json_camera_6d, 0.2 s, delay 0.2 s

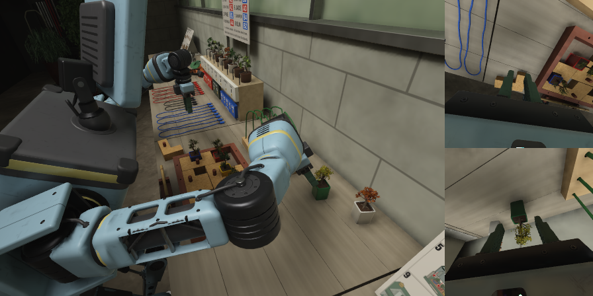R 274 84 726, 59 64 49, -9 -55 83, 64. L -147 -171 1008, 9 83 55, 42 47 -78, 23. Base. Camera 601, -8 -83 -56
{"right": {"position": [0.274, 0.084, 0.726], "rotation": [-0.803, 0.534, 0.265, -0.090, -0.548, 0.831], "gripper": 0.064}, "left": {"position": [-0.147, -0.171, 1.008], "rotation": [0.903, -0.296, 0.310, 0.420, 0.466, -0.779], "gripper": 0.023}, "base": [0.000, 0.000, 0.000]}

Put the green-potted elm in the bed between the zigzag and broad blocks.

{"right": {"position": [0.296, 0.107, 0.742], "rotation": [-0.802, 0.537, 0.263, -0.100, -0.554, 0.826], "gripper": 0.064}, "left": {"position": [-0.147, -0.171, 1.008], "rotation": [0.903, -0.296, 0.310, 0.420, 0.466, -0.779], "gripper": 0.023}, "base": [0.000, 0.000, 0.000]}
